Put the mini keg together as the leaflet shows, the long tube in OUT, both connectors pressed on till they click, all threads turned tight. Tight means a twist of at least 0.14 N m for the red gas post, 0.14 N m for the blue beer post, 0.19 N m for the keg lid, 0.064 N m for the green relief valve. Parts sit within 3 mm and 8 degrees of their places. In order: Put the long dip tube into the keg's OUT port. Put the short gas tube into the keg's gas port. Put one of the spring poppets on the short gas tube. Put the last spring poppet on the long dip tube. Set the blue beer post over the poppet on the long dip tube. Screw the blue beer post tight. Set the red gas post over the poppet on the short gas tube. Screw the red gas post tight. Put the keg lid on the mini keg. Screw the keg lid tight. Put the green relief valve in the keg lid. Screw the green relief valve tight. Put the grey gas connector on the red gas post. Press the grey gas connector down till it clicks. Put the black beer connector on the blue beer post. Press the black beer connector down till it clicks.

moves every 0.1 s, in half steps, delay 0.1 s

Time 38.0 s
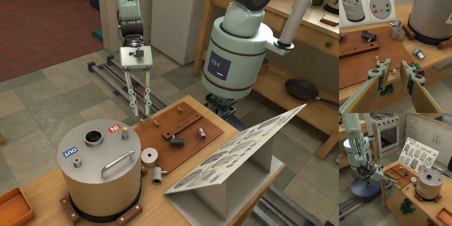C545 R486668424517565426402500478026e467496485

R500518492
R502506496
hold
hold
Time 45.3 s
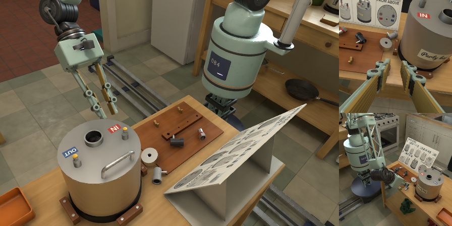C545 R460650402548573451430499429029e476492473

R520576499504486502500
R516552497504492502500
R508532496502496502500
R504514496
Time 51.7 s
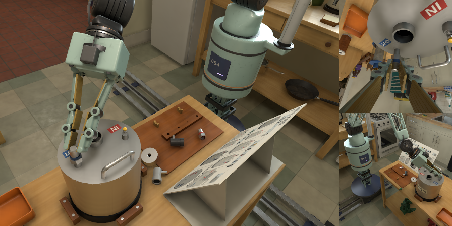C545 R456615341485562423598499481018e516466455

R500518500
R500514500
R502506502
hold
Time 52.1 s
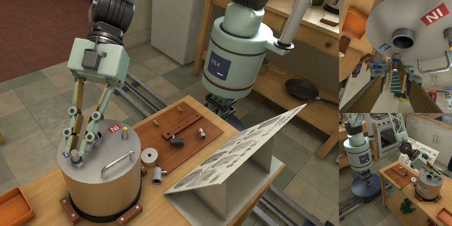C545 R456617341485561422598500480018e515468454

hold
R500504500502500500519
R500504500500500500500
hold
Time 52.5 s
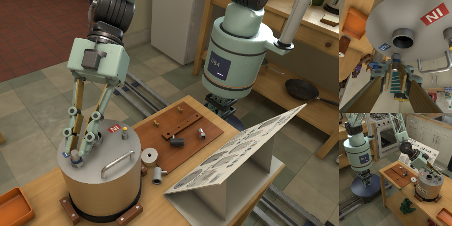C545 R456617341485561423598500481018e515467454

hold
hold
hold
R500498498506508500500
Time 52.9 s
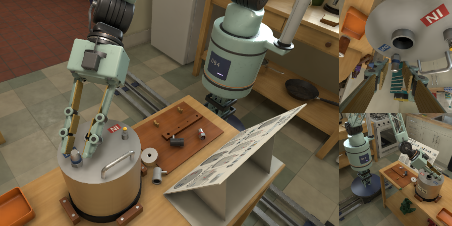C545 R456618341485562423598499481037e515468454

R502498496514520500500
R506496494526528503500
R502498494536530505500
R502496492542528507500
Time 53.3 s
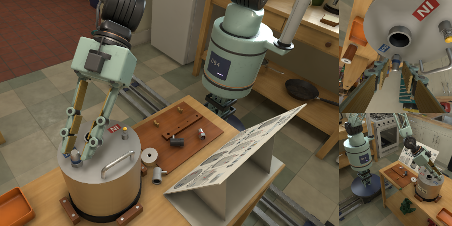C545 R457618340473572437594505465037e525463450

R502496490546524509500
R502494490548522510500
R494490488540532499500
R494492490532546487500
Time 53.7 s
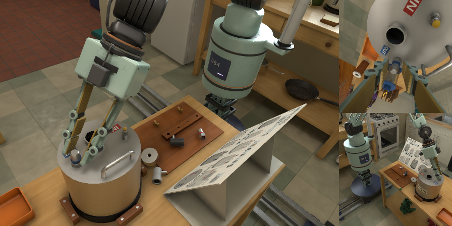C545 R457617338462586467586520453037e536465441

R496496492525552477500
R496500492519552469500
R494500494515550462500
R492502494511546456500
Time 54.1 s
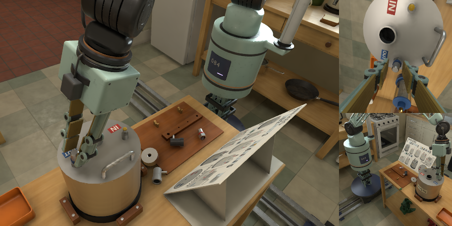C545 R456616337475597494567512426037e531477431

R494502494507536458500
R494500496503526464500
R498500498501516478500
R498502500498506490500
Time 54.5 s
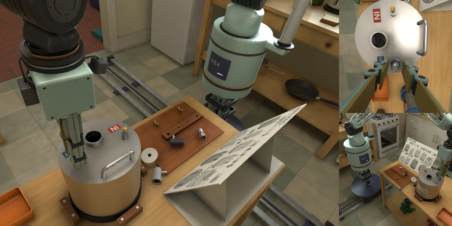C545 R456616336499600501551501414037e519490426

hold
hold
R500500500500500500500
hold
R500500498500500500463
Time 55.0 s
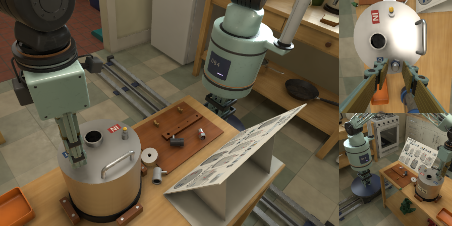C545 R456616336500600500551500414037e518490427

hold
R500500500
hold
hold
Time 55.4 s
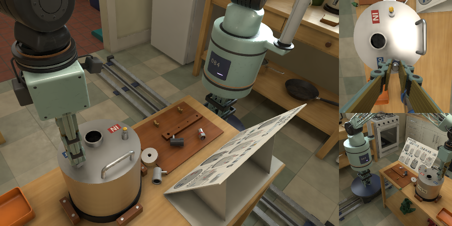C545 R456616336500600500551500414018e518490427

hold
R500500500500512500500
R500500500500544500500
R500500500500570500500
